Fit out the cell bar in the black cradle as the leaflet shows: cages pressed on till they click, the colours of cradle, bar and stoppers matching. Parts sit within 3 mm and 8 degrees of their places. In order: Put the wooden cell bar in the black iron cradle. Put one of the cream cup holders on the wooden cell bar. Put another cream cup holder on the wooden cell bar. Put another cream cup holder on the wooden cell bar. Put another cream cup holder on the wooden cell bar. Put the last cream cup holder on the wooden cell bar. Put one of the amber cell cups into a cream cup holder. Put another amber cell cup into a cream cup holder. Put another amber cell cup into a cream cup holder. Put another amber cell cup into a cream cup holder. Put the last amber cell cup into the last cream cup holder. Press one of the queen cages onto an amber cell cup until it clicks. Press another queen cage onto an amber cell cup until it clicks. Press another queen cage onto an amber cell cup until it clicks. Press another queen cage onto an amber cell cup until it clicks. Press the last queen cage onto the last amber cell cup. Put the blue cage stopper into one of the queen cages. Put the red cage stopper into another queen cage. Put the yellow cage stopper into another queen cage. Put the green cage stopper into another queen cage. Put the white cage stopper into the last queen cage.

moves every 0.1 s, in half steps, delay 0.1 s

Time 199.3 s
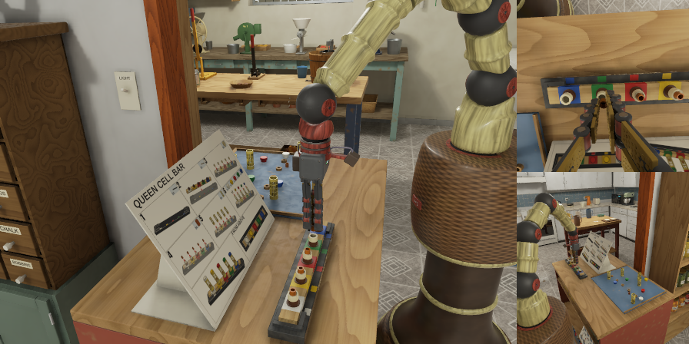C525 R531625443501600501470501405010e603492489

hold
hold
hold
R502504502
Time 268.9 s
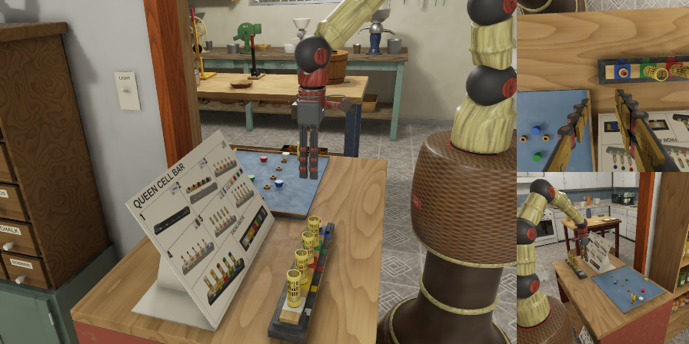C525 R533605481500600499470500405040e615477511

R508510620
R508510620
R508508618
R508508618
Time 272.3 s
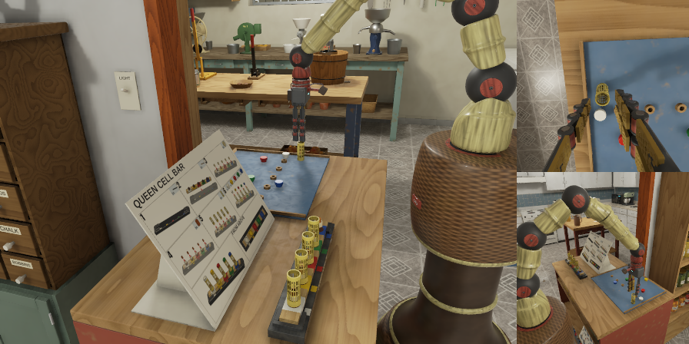C525 R537623593500600499470499405040e608484559

R504534497
R504548497
R502544500
R504532499
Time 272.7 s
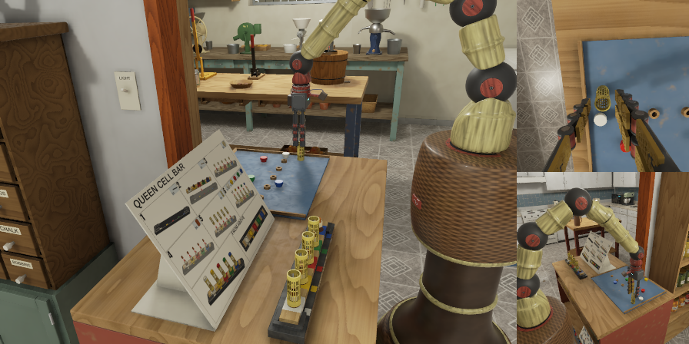C525 R537631593500600500470500405040e604489561

R504518497500500500476
R502506498
hold
hold
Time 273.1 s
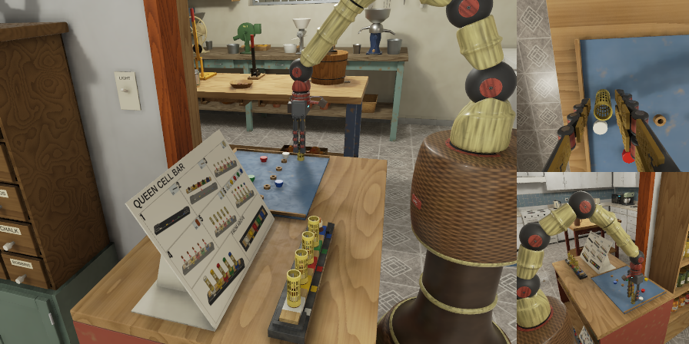C525 R537635593501600500470500405037e603490561

R502496498
hold
hold
hold
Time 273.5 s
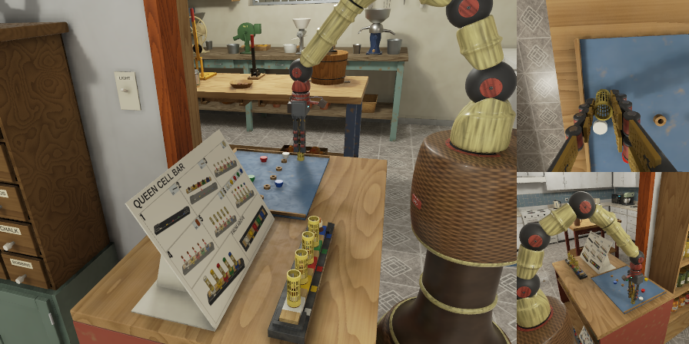C525 R537635593501600500470500405025e603490561

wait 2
R502494498
R503482495
R502466490
R501458469
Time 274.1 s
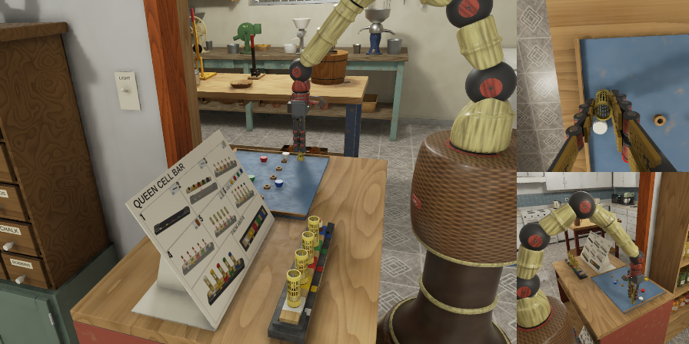C525 R537633592500600500470500405024e605488560

R501462443
R502468417
R501474399
R500478391
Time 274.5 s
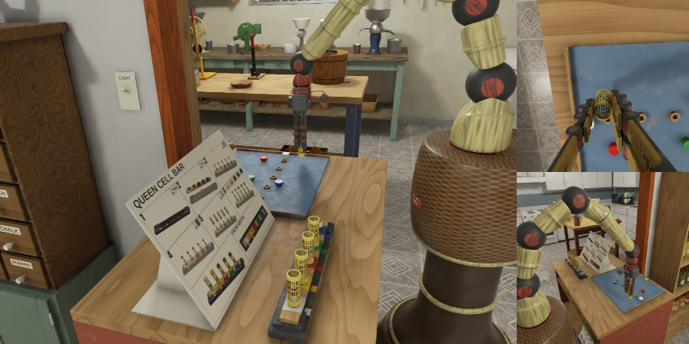C525 R537626578500600500470501405024e608483552

R501480387
R501480387
R501480387
R501480387
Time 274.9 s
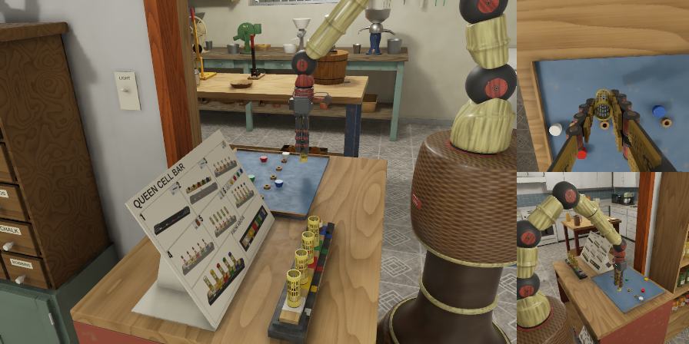C525 R537623558500600501470501405024e611479541

R501480387
R501480387
R499480387
R501482387
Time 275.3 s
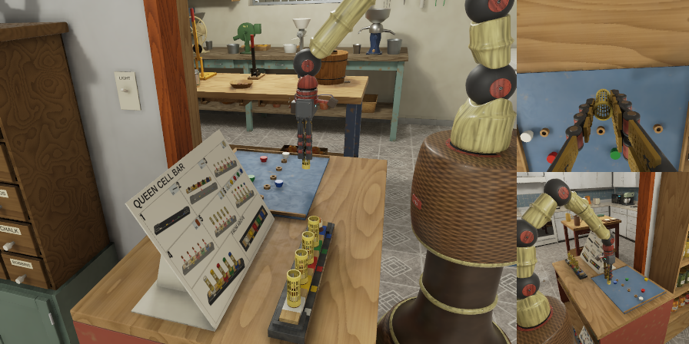C525 R537619532500600501470501405024e613477531

R501482389
R499480389
R499480389
R499478389
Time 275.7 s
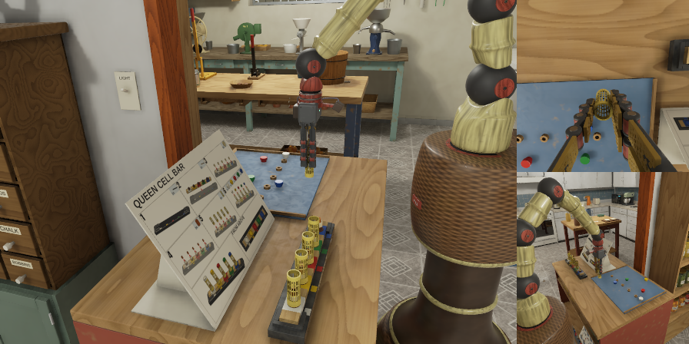C525 R537616510501600501470501405024e614476521

R499480389
R499480389
R499482389
R499480389
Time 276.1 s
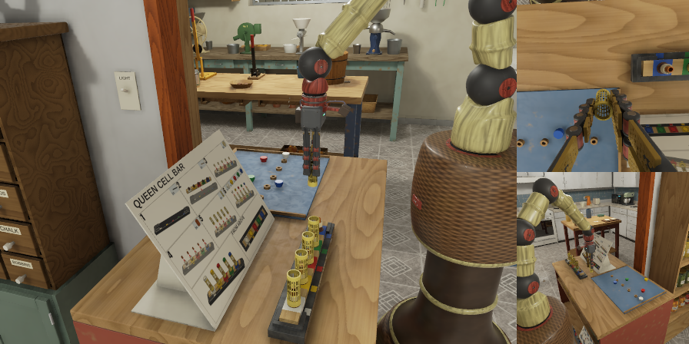C525 R536613490500600501470501405024e614477512

R500480391
R500484395
R500492405
R501504427
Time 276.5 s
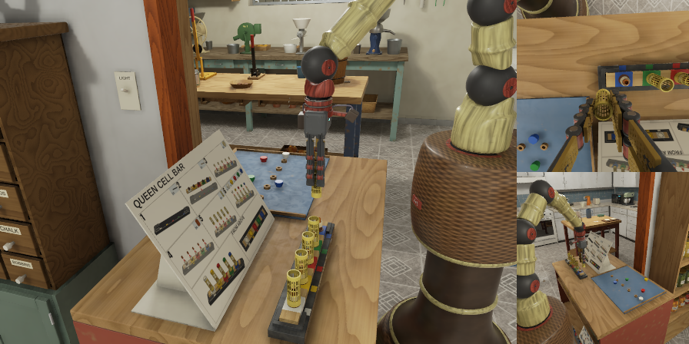C525 R536610468501600501470501405024e613479503

R501514453
R501520480
R501518496
hold
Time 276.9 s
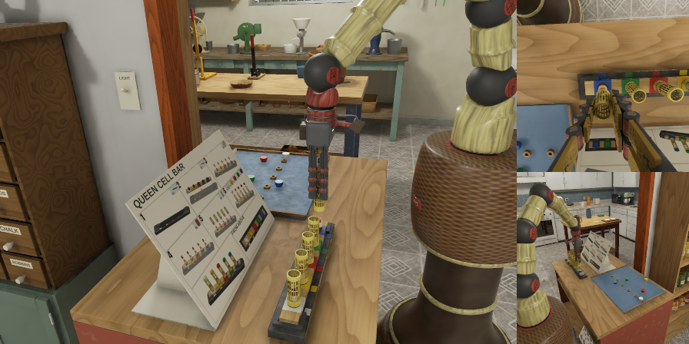C525 R536614459501600500470500405024e611482499

R503500504
hold
hold
hold
hold
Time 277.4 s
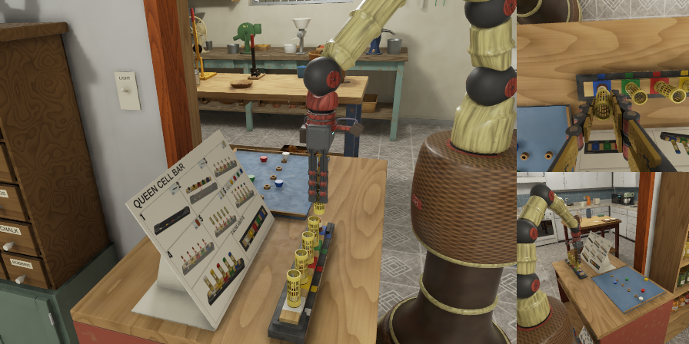C525 R536614459501600500470500405024e611482499

hold
R503496506
hold
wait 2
R501510504
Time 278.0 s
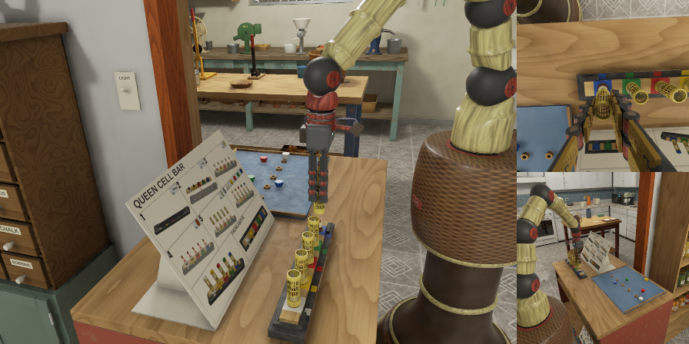C525 R536614459501600500470500405024e611482500

R501522504
R501532504
R500528502
R502520502
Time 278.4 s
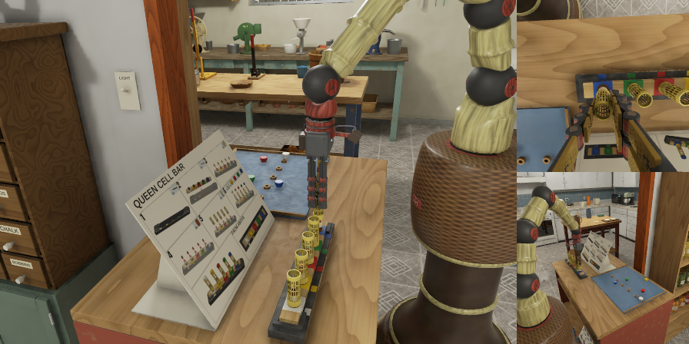C525 R536620460501600500470500405024e608485498

R502512502
R502508502
R503510504
R502510502
